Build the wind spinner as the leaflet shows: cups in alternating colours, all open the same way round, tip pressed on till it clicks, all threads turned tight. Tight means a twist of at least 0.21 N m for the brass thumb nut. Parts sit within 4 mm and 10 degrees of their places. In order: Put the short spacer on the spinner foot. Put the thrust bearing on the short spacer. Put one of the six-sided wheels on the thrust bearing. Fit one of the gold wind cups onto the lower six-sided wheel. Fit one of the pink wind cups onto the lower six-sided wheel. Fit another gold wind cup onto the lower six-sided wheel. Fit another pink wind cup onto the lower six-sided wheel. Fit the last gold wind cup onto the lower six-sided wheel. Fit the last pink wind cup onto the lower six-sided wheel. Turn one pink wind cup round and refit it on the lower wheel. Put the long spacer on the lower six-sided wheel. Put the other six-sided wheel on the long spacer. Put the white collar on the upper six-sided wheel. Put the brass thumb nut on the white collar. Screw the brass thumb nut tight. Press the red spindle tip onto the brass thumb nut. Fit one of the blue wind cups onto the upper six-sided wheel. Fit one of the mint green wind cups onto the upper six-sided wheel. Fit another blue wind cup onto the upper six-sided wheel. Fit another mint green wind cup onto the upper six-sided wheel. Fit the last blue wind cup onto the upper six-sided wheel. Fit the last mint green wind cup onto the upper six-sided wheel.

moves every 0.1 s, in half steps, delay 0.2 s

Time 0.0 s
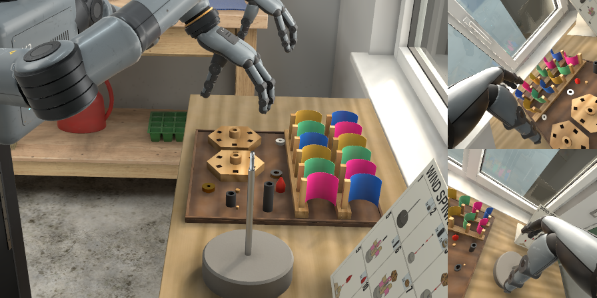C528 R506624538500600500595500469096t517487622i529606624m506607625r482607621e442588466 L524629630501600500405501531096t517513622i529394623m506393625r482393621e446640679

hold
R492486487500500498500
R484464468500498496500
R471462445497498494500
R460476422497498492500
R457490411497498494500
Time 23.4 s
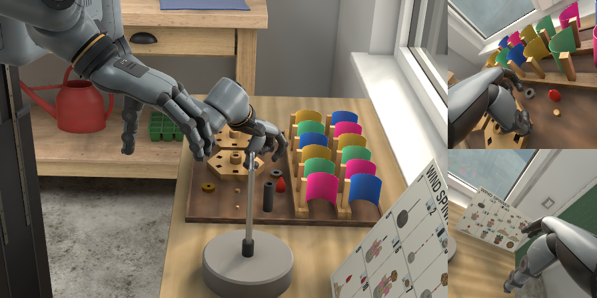C528 R480607457521598494593478471096t517487622i529606623m506607625r482607621e366532451 L525689593502600502433503426024t517482608i526426609m506456575r487460566e434637626

L517512510500464500500e538502477
L515512510500466500500e540498483
L513512510500468502500e541496487
L513514508500470502500e539496489
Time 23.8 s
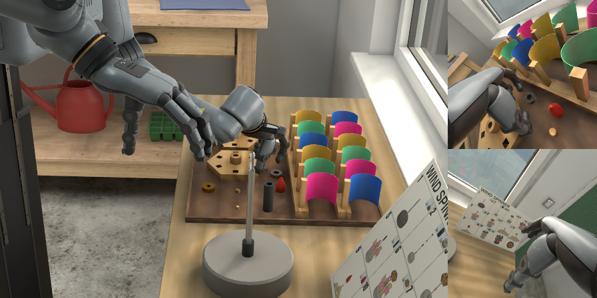C528 R480607457521598494593478471096t517487622i529606623m506607625r482607621e366532451 L529692595502600502454502411024t517482608i526426609m506456575r487460566e442638622

L509520505500482500500e525496493
L502522504502494500500
L500518502
L500514500
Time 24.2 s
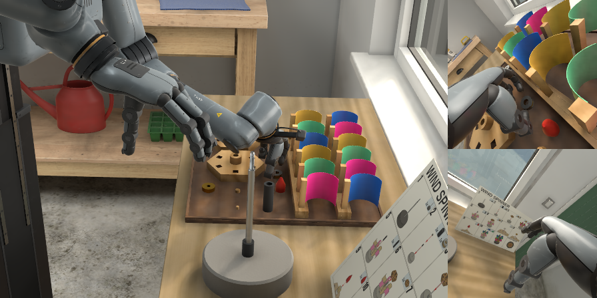C528 R480607457521598494593478471096t517487622i529606623m506607625r482607621e366532451 L532695596501600502473502404024t517482608i526426609m506456575r487460566e449637620

L500508500
hold
hold
L500502500
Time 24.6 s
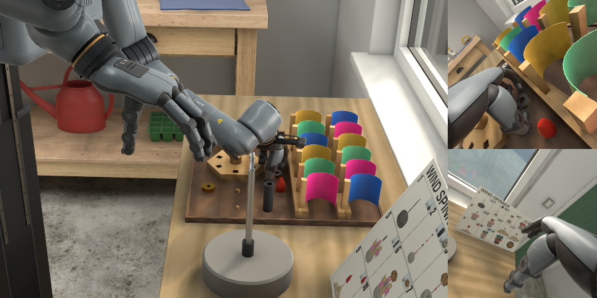C528 R480607457521598494593478471096t517487622i529606623m506607625r482607621e366532451 L532699596501600503474503404024t517482608i526426609m506456575r487460566e450637619

L500504500
Lt501500500
hold
hold
L500500500
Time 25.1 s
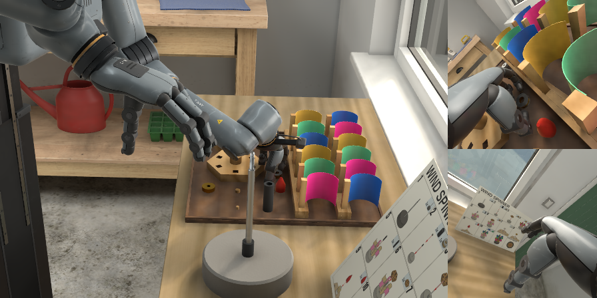C528 R480607457521598494593478471096t517487622i529606623m506607625r482607621e366532451 L532699596501600502474503404024t517481607i526426609m506456575r487460566e450637619

L500498498
L500500498
hold
L500502500
Lt500497500i500502500
Lt500495500i500505500
hold
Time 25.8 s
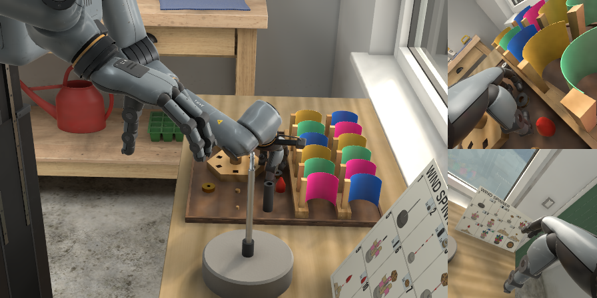C528 R480607457521598494593478471096t517487622i529606623m506607625r482607621e366532451 L532699596501600503474503404024t518481607i526426609m506456575r487460566e450637619

Li500505500
Li500505500
Lt500498500i500505500
Lt500497500i500505500
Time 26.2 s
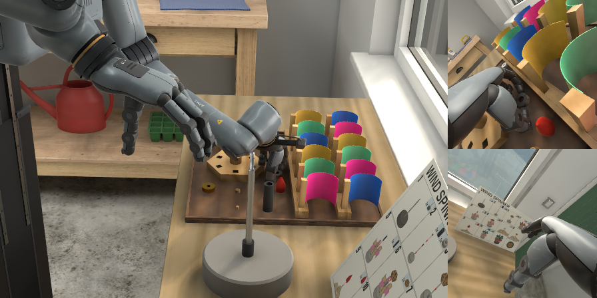C528 R480607457521598494593478471096t517487622i529606623m506607625r482607621e366532451 L532699596501600503474503404017t518477607i526432609m506456575r487460566e450637619

Lt500497500i500505500
Lt500501500i500501500
Lt500499500i500502499m500500499r500500499
Lt500496499i500503498m500500497r500500497
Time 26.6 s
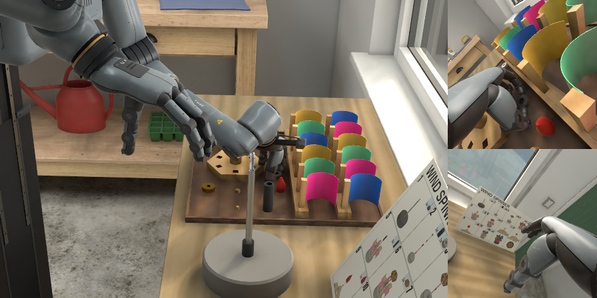C528 R480607457521598494593478471096t517487622i529606623m506607625r482607621e366532451 L532699596501600503474503404012t517475607i525437609m506456575r487460566e450637619

Lt501494499i500505498
Lm500500497r500500497
Lt501495499i500507498m500500497r500500497
Lm500500497r500500497
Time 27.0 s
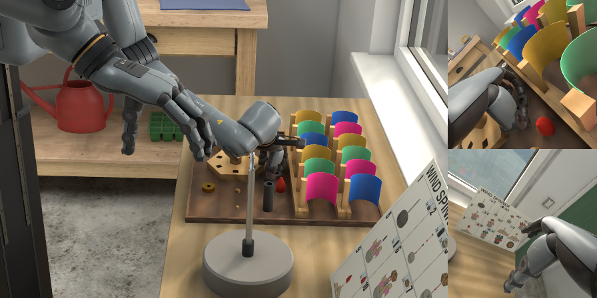C528 R480607457521598494593478471096t517487622i529606623m506607625r482607621e366532451 L532699596501600503474503404011t517474607i525437609m506456572r487460564e450637619

Lm500500497r500500497
hold
Lm500500497r500499497
L500496502
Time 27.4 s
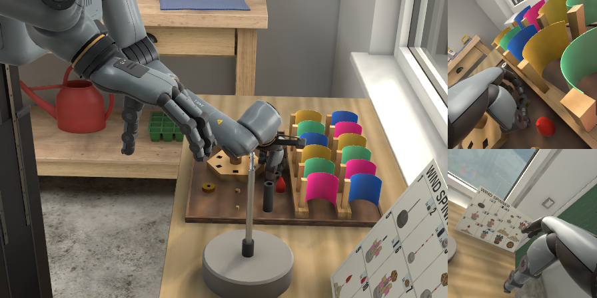C528 R480607457521598494593478471096t517487622i529606623m506607625r482607621e366532451 L532699596501600503474503404010t517473607i525437609m506456568r487460560e450637619

L500488502m500500497
L502478500t501495498i500507497m500499498r500499499
L502472498
L500468498500502500500
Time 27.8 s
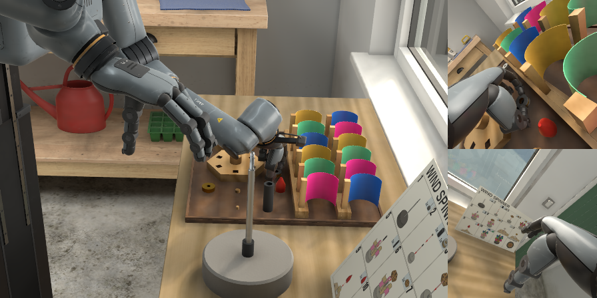C528 R480607457521598494593478471096t517487622i529606623m506607625r482607621e366532451 L532697596501600503474503404011t517473608i525437609m506456565r487458557e450637619

L500462496500506500500
L498448486500516500500
L495436474500526500500
L493436463500532500500e500498520
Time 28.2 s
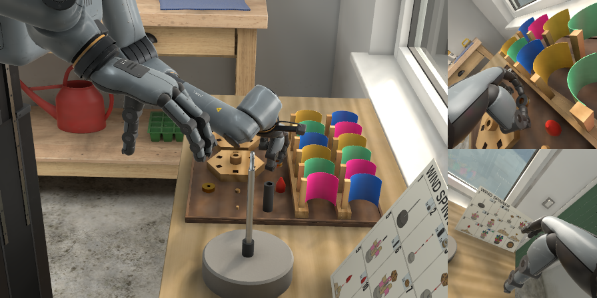C528 R480607457521598494593478471096t517487622i529606623m506607625r482607621e366532451 L532689595501600503470503405011t517473608i525437609m506455564r486458557e449637620

L492444453500534500500e506498517
L492452449500536500500e507498509
L491458447500536500500e509496505
L493464444498534502500e512496503
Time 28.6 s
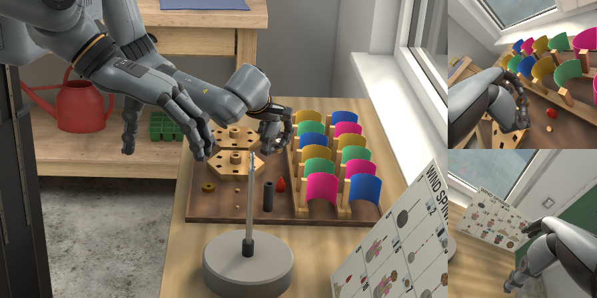C528 R480607457521598494593478471096t517487622i529606623m506607625r482607621e366532451 L530676586502600502447503415011t517473608i525437609m506455564r486458557e449636624

L491466443498536502500
L491466441500536500500
L491468441500536500500
L491468443498536500500
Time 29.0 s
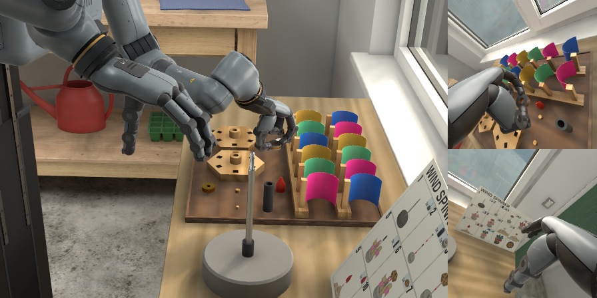C528 R480607457521598494593478471096t517487622i529606623m506607625r482607621e366532451 L528667574502600502426503433011t517473608i525437609m506455564r486458557e451636625

L491468445498536500500
L491470445500534500500
L491468443500536500500e526494495
L491468445498536500500e528492497
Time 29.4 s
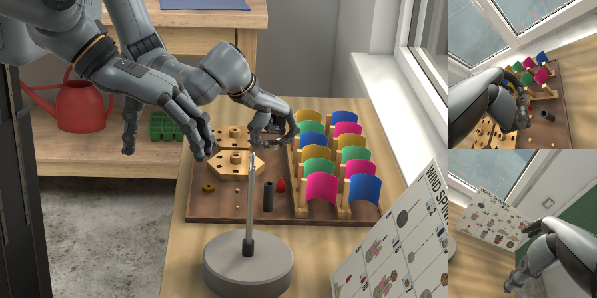C528 R480607457521598494593478471096t517487622i529606623m506607625r482607621e366532451 L526660561502600501410503456011t517473608i525437609m506455564r486458557e455635624

L491470447498534500500
L491470445498536500500
L491470445500536500500
L491468447500536500500
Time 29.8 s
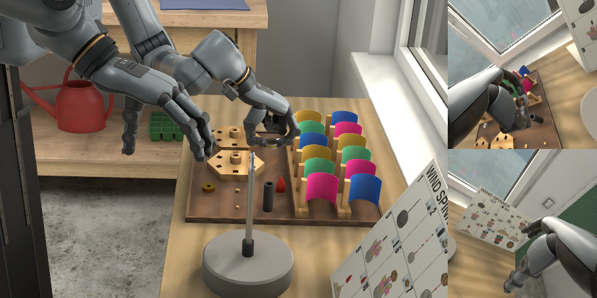C528 R480607457521598494593478471096t517487622i529606623m506607625r482607621e366532451 L525654550503600500402503478011t517473608i525437609m506455564r486458557e460633622

L491470447498536500500
L491470447498536500500
L493470446498536500500
L492470449500534500500e532484482
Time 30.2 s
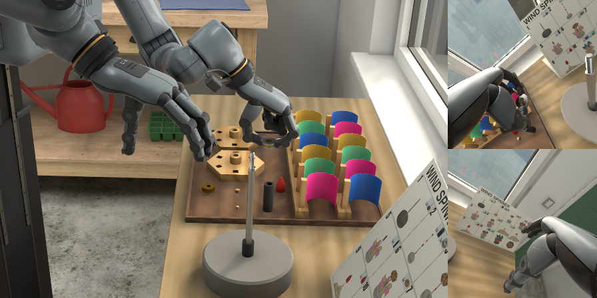C528 R480607457521598494593478471096t517487622i529606623m506607625r482607621e366532451 L522647536503600500401503510011t517473608i525437609m506455564r486458557e466632619

L491470447500536500500
L491470447498536500500
L492470449498534502500
L492472453500534500500
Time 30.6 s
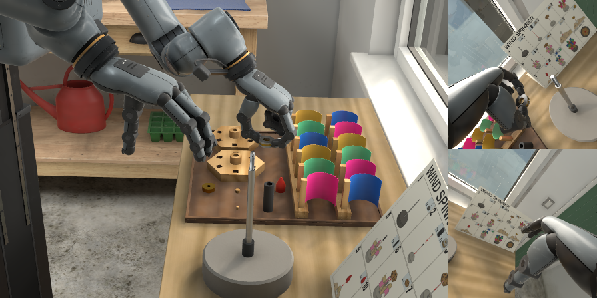C528 R480607457521598494593478471096t517487622i529606623m506607625r482607621e366532451 L521640524503600499407503537011t517473608i525437609m506455564r486458557e472628614

L493476459498530500500
L495486474498516500500
L499494492
hold
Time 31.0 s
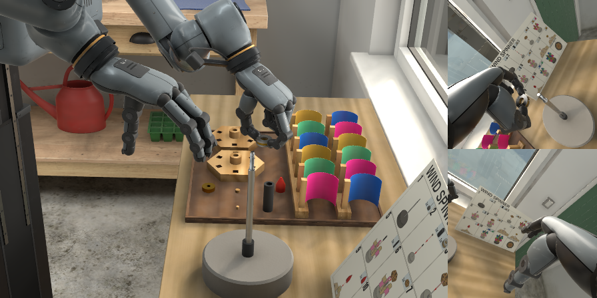C528 R480607457521598494593478471096t517487622i529606623m506607625r482607621e366532451 L519635514502600498418502557011t517473608i525437609m506455564r486458557e478625609

hold
hold
hold
L486502484
L474504469498500500500
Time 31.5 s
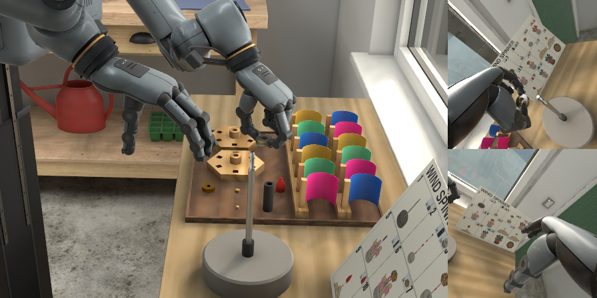C528 R480607457521598494593478471096t517487622i529606623m506607625r482607621e366532451 L519634514502600498418503557011t517473608i525437609m506455564r486458557e478625609

L477504473
L486508484
L493510493
L498510500
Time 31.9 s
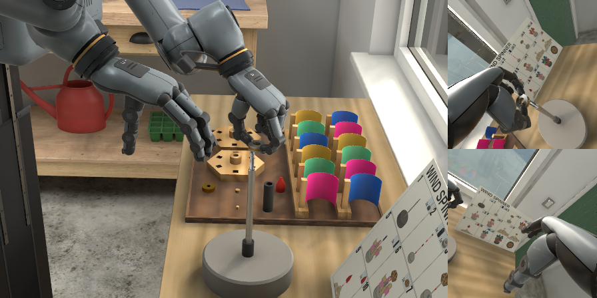C528 R480607457521598494593478471096t517487622i529606623m506607625r482607621e366532451 L515635509502600497418503557011t517473608i525437609m506455564r486458557e477625605

L500512502
L500512502
hold
hold
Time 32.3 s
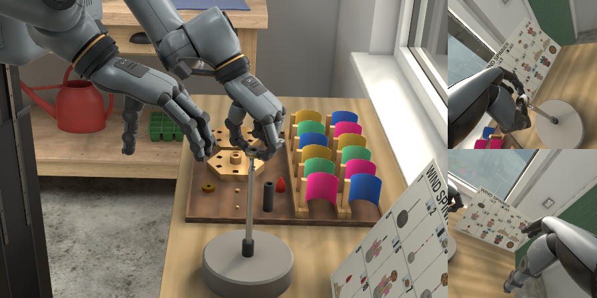C528 R480607457521598494593478471096t517487622i529606623m506607625r482607621e366532451 L514638508502600497418503557011t517473608i525437609m506455564r486458557e476626605

L500500500
hold
L500502500
L500512500
L500524500
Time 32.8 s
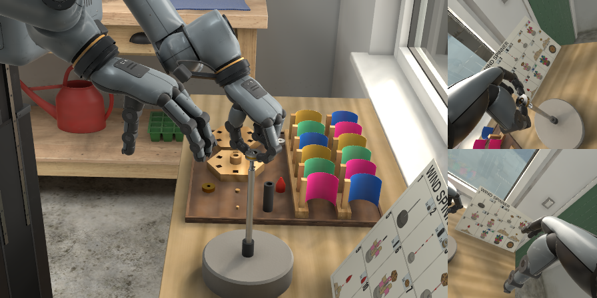C528 R480607457521598494593478471096t517487622i529606623m506607625r482607621e366532451 L514639508502600497418503557011t517473608i525437609m506455564r486458557e476626606

L500526500
L498524500
L498518500
L500512500
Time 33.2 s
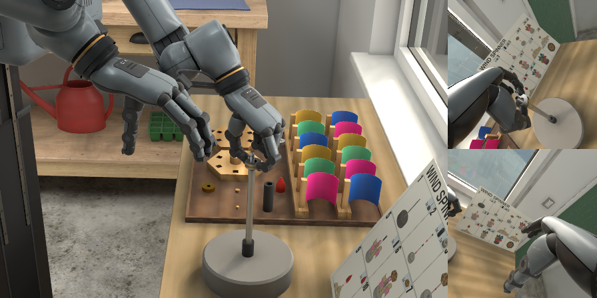C528 R480607457521598494593478471096t517487622i529606623m506607625r482607621e366532451 L514643508502600497418503557011t517473608i525437609m506455564r486458557e475627607

L500512500
L500512500
hold
hold
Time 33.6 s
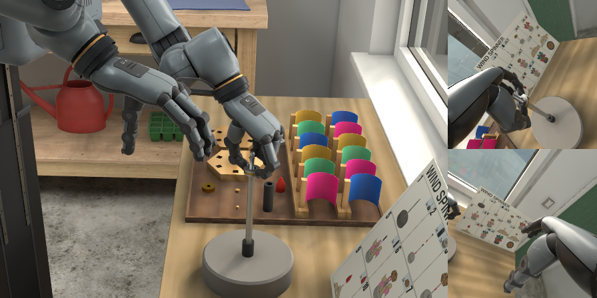C528 R480607457521598494593478471096t517487622i529606623m506607625r482607621e366532451 L514647508502600497418503557011t517473608i525437609m506455564r486458557e474628607

hold
L502512502489500511500e496504517
L502524502479500523500
L502530502475500525500
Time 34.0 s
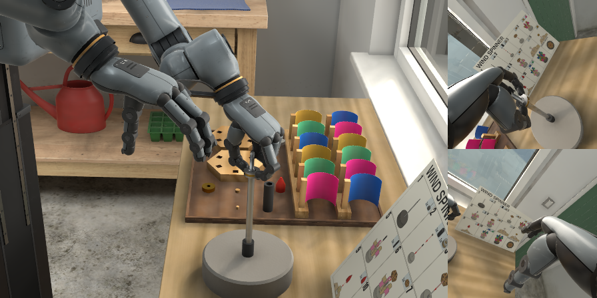C528 R480607457521598494593478471096t517487622i529606623m506607625r482607621e366532451 L514647508501600496418503557011t517473608i525437609m506455564r486458557e474628608

L502532502475500525500
L502532502477500523500
L502538502480500521500
L502558500489500511500
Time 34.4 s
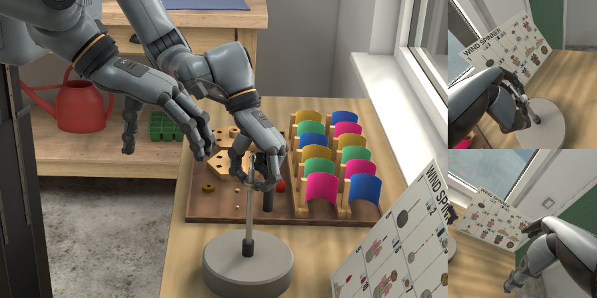C528 R480607457521598494593478471096t517487622i529606623m506607625r482607621e366532451 L514654508482596478418498558011t517473608i525437609m506455564r486458557e469630613

L500578500
L500588500
L500588500
L500572500
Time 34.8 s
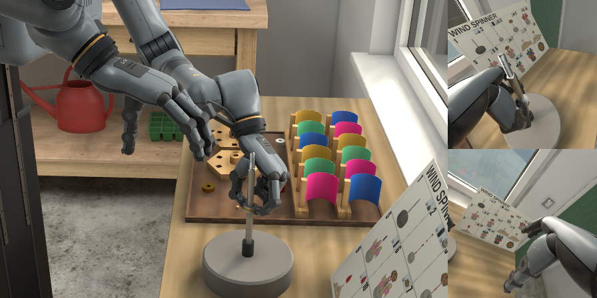C528 R480607457521598494593478471096t517487622i529606623m506607625r482607621e366532451 L514668507475593472419496558011t517473608i525437609m506455564r486458557e465632616

L500550500498498500500
L500532500
L500520500500500500500t502496499i500505497
Lt501499500i500502499
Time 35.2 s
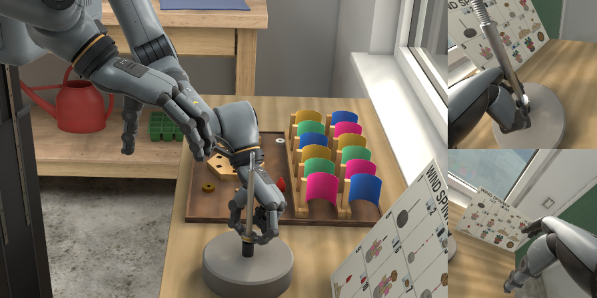C528 R480607457521598494593478471096t517487622i529606623m506607625r482607621e366532451 L514682507475592471418496558011t517473608i525437609m506455564r486458557e462634615

L500506502t500501500i500499500
Lt499502500
Lt499502500i500498500
Lt499503500i500498500
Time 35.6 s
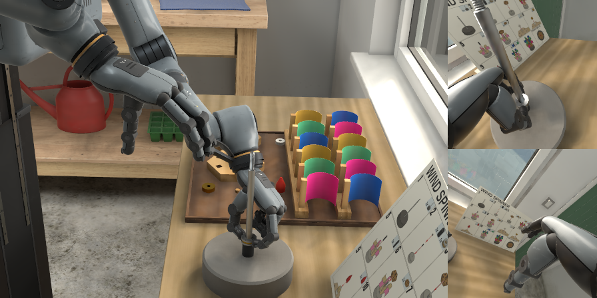C528 R480607457521598494593478471096t517487622i529606623m506607625r482607621e366532451 L514684507475592471418496558012t518474608i526435609m506455564r486458557e461634614

Lt500506501i501493500m500500502r500501502
Lt500508501i501491500m500501505r500501505
Lt501504500i501494500m500500506r500502506
Lm500500506r500501506
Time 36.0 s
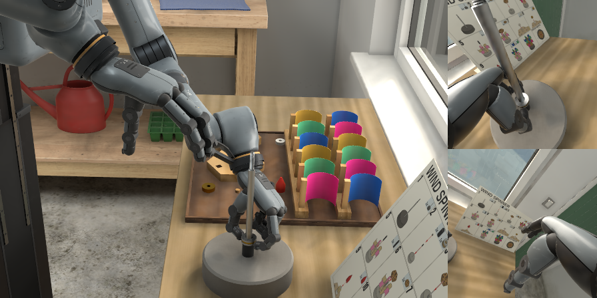C528 R480607457521598494593478471096t517487622i529606623m506607625r482607621e366532451 L514684507475592471418496558018t517478608i526432609m506455564r487458557e461634614

Lt500499499m500500506r500501505
Lr500500503
hold
Lm500500501r500500501
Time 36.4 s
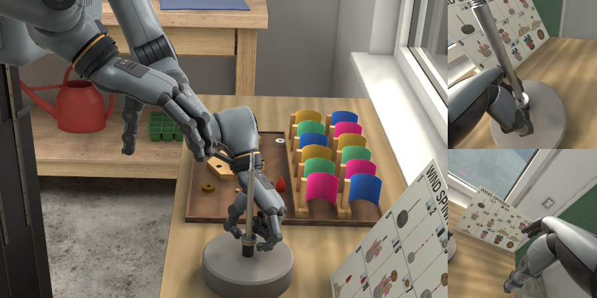C528 R480607457521598494593478471096t517487622i529606623m506607625r482607621e366532451 L514684507475592471418496558024t517482608i526426609m506456573r487460565e461634614

hold
L500498500
L500490500
L500480502
L500468504
L500462514
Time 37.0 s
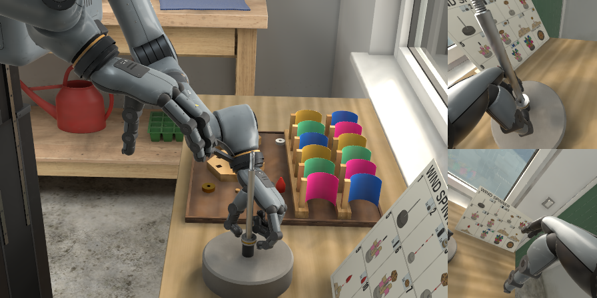C528 R480607457521598494593478471096t517487622i529606623m506607625r482607621e366532451 L514683507475592471418496558024t517481607i526426609m506456575r487460567e461634614

L500470548e500496548
L500486585500500502500
L500496601498500502500
L501502605
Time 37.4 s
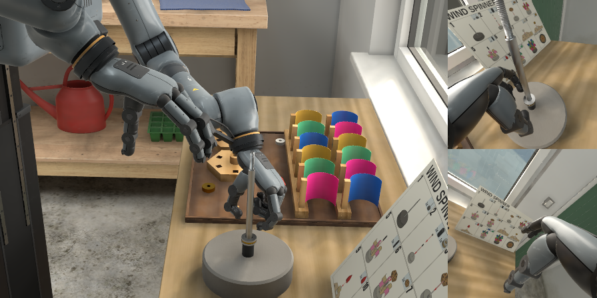C528 R480607456521598494593478471096t517487622i529606623m506607625r482607621e366532451 L514676515475592471418496558024t517481607i526426609m506456575r487460567e462633620

L501504607
L499506605500502502500
L498508603
L501508605498500504500
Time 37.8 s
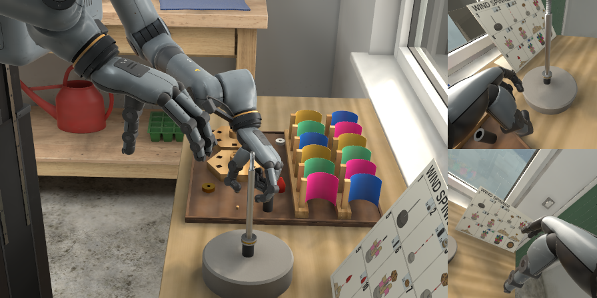C528 R480607457521598494593478471096t517487622i529606623m506607625r482607621e366532451 L514676538475592470418496558024t517481607i526426609m506456575r487460567e456630639

L501506607
L501506607
L499508605
L501508605
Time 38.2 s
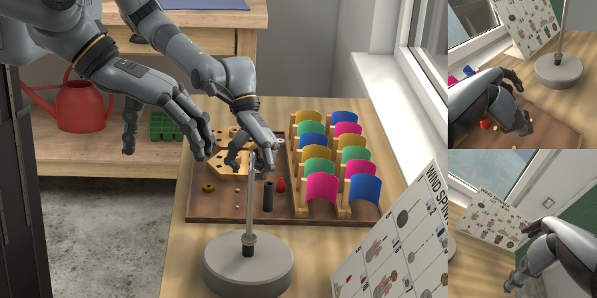C528 R480607457521598494593478471096t517487622i529606623m506607625r482607621e366532451 L514677562473591470419495558024t517481607i526426609m506456575r487460567e451621658

L501506605498500502500
L501506605
L501508607500500502500
L501506605500500502500
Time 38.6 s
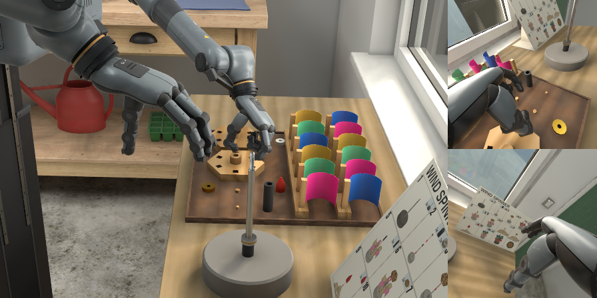C528 R480607457521598494593478471096t517487622i529606623m506607625r482607621e366532451 L513679585472591469419495558024t517481607i526426609m506456575r487460567e447606672

L501504589
L500504564
L500504534
hold
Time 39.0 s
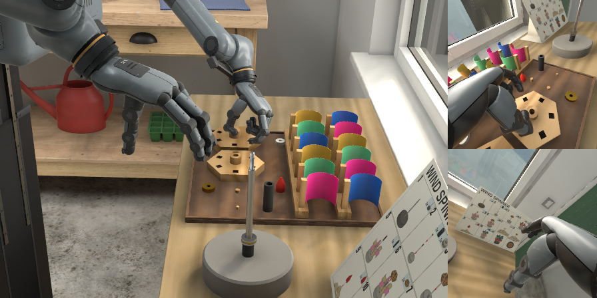C528 R480607457521598494593478471096t517487622i529606623m506607625r482607621e366532451 L514680606472591469419495558024t517481607i526426609m506456575r487460567e447589681

L498500500
hold
L498504498
L488522487500500502500
L481540474
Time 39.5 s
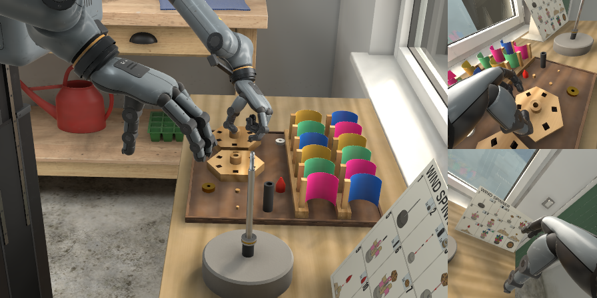C528 R480607457521598494593478471096t517487622i529606623m506607625r482607621e366532451 L514680609472591469419495558024t517481607i526426609m506456575r487460567e448586681

L483540476
L490534485t500497500i500503500
L495528493t500492500i499509500
L498526498t500489500i499512500
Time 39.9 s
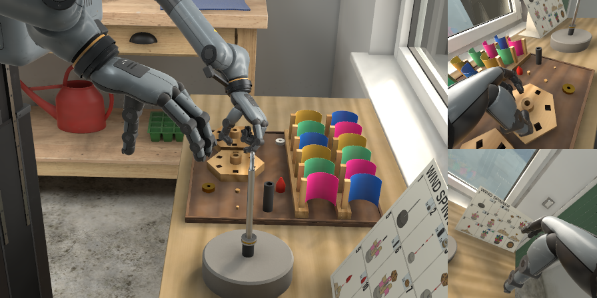C528 R480607457521598494593478471096t517487622i529606623m506607625r482607621e366532451 L511686605471590469419494559024t517481607i526426609m506456575r487460567e447592679

L500516500t500491500i499511499
Lt500496500i500499499
Lt501502499i500503498m500500499r500500499
Lt501498497i499507496m500500497r500500497
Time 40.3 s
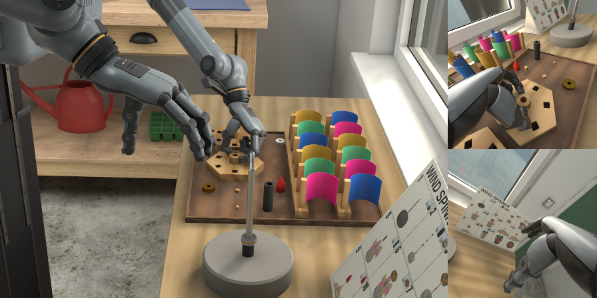C528 R480607457521598494593478471096t517487622i529606623m506607625r482607621e366532451 L510692604471590469419494558012t517474608i526436610m506456575r487460567e446597678

L500500500t501495497i499511495
Lm500500497r500500497
Lt501492497i499510496m500500497r500500497
Lt501496498i500507498m500500497r500500497
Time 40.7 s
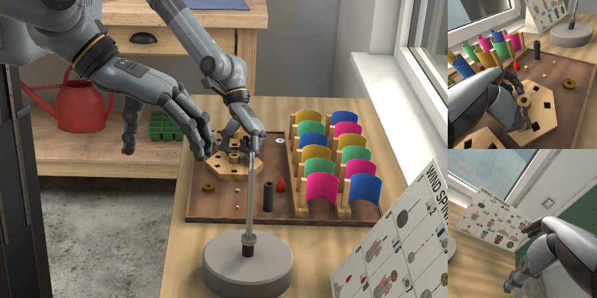C528 R480607457521598494593478471096t517487622i529606623m506607625r482607621e366532451 L510693604471590469419494558012t517474607i525436608m506456572r487460564e446597678

Lt501497498i500506498m500500497r500500497
Lm500500497r500500497
Lm500500497
L500492500m500500497r500499498
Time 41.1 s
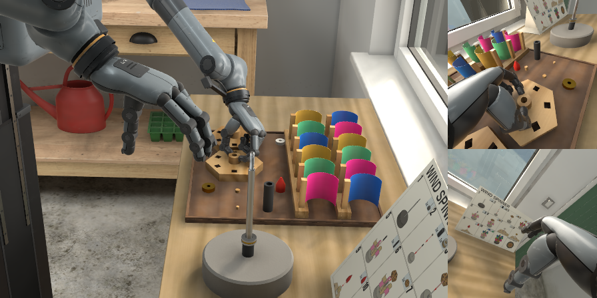C528 R480607457521598494593478471096t517487622i529606623m506607625r482607621e366532451 L510692604471590469419494558011t517474608i525436609m506456569r487460561e446597678

L500482500
L502468498m500499498r500499499
L501456494
L506444469t500496498i499508497r500499499
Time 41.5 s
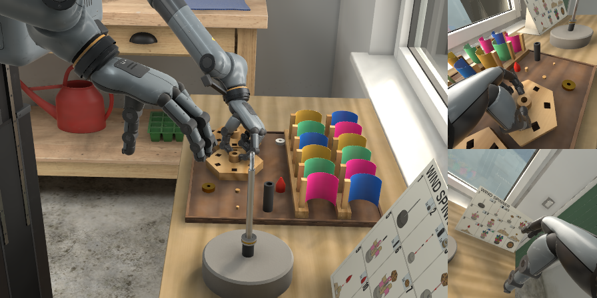C528 R480607457521598494593478471096t517487622i529606623m506607625r482607621e366532451 L510691604471590469419494558011t517474608i525436609m506456565r487459558e446595678

L513438444t501495498
L519438427t501494497i499510496r500499499
L522438419t502493496i499510495
L522440415t502492496i499511494
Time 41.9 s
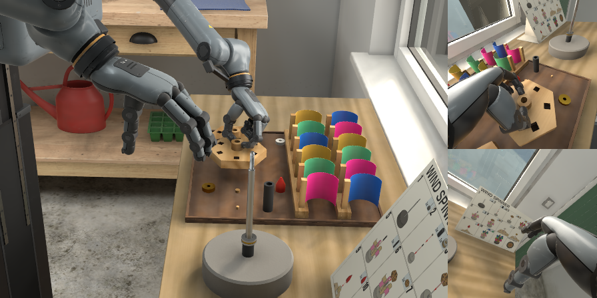C528 R480607457521598494593478471096t517487622i529606623m506607625r482607621e366532451 L511679597471591469419494558012t516474608i525436610m506455564r487458557e446593679

L522440415t502491496i499512494
L522440415
L522438415
L522440415
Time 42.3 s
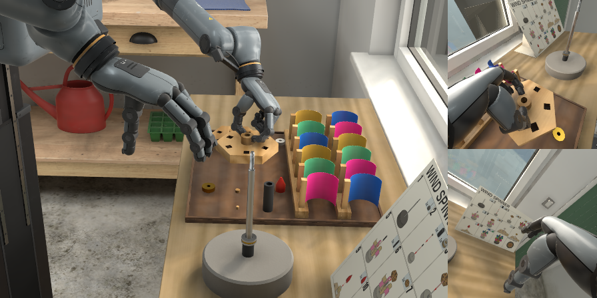C528 R480607457521598494593478471096t517487622i529606623m506607625r482607621e366532451 L516666579471591469419494558011t516474608i525437610m506455564r486458556e452601674

L522440415
L522440417
L522440415
L522440415
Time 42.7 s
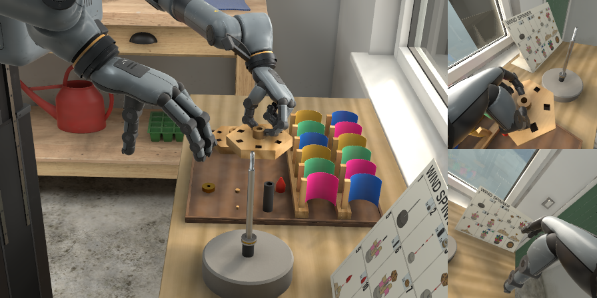C528 R480607457521598494593478471096t517487622i529606623m506607625r482607621e366532451 L521652560471591469419494558011t516474608i525437610m506455564r486458556e464609664

L520440415
L522440417
L520442419
L518450429
